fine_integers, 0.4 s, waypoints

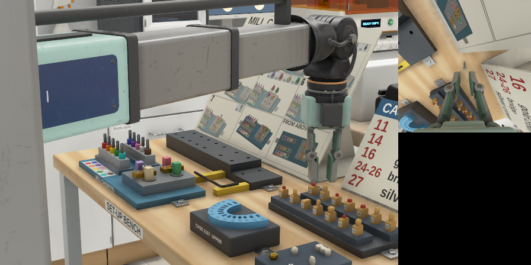R 288 -739 39, 0 0 -100, -44 -90 0, 19. Camera -529 -24 390, 84 -49 -25, -50 -86 -1
28845,-73877,3926,-30570,7145,-24,1860

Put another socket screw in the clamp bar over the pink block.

28892,-73869,2608,-30274,8391,-17,1860
